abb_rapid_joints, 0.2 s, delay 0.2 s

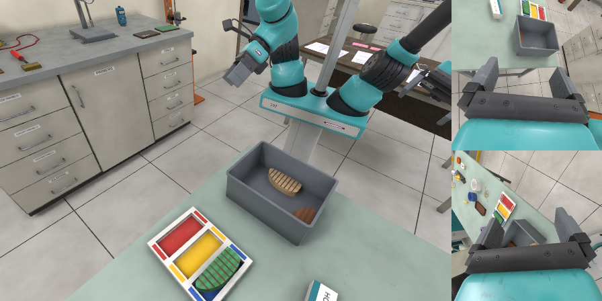R joints -18 21 109 98 -48 133, 586 -183 1081, 65 -35 -68, -73 -54 -42, 94. L joints 11 -1 128 74 23 80, 461 274 1101, 74 -45 -51, -40 -89 22, 94. Camera 1118 84 1360, -66 -33 -68, -50 87 6
T_ROB_R: MoveAbsJ [-18.1,21.5,109.4,97.9,-47.8,133.1], vmax, fine, tool0;
T_ROB_R: g_MoveTo 94.0;
T_ROB_L: MoveAbsJ [10.6,-1.5,127.8,74.5,23.3,79.7], vmax, fine, tool0;
T_ROB_L: g_MoveTo 94.0;

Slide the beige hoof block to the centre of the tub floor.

T_ROB_R: MoveAbsJ [-20.8,32.0,98.0,113.0,-60.1,132.7], vmax, fine, tool0;
T_ROB_L: MoveAbsJ [10.7,-1.4,127.8,74.5,23.4,79.7], vmax, fine, tool0;
